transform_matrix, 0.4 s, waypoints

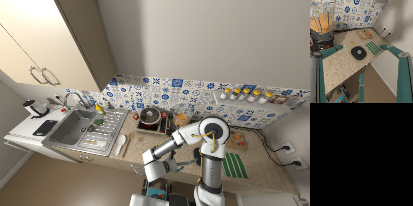R 293 -163 1260, 49 -67 -56, -83 -55 -7, 135, tips 0 -73 200, 64 37 200, -64 37 200. Base. Camera 53 10 2033, 67 11 -73, 16 -99 0
matrix: 0.263 -0.833 0.486 0.293 -0.497 -0.549 -0.672 -0.163 0.827 -0.065 -0.559 1.260; gripper: 0.135; thumb: 0.000 -0.073 0.200; index: 0.064 0.037 0.200; middle: -0.064 0.037 0.200
base: 0.000 0.000 0.000

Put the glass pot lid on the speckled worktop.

matrix: 0.376 -0.791 0.482 0.311 -0.725 -0.575 -0.379 -0.108 0.578 -0.207 -0.790 1.242; gripper: 0.101; thumb: 0.000 -0.055 0.200; index: 0.048 0.028 0.200; middle: -0.048 0.028 0.200
